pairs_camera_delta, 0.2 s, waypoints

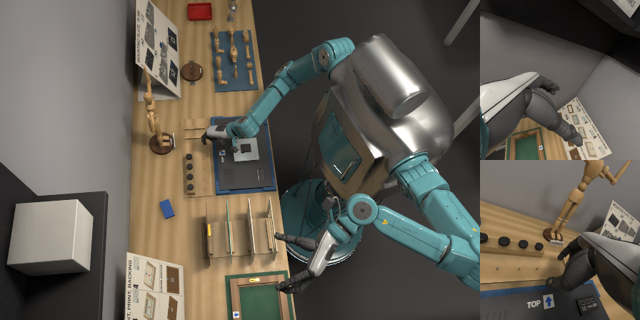R -115 -56 1701, -23 55 80, -87 -49 9, 29, tips 15 17 125, 15 77 125, 7 44 74. L 94 236 982, -88 17 44, -1 -94 34, 96, tips 15 12 123, 21 -106 124, 4 -106 125. Base. Camera 1591, 3 -44 -90

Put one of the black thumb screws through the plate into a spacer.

R: position x=-41 y=+5 z=-1 rotation rx=+5.8 ry=-3.0 rz=-16.3 thumb thumb_x=+0 thumb_y=+0 thumb_z=+0 index index_x=-1 index_y=-1 index_z=+0 middle middle_x=+0 middle_y=+0 middle_z=+0 | L: position x=+0 y=+0 z=+0 rotation rx=+0.1 ry=+0.1 rz=-0.1 | base forward=+0 left=-1 turn_left=+0.0
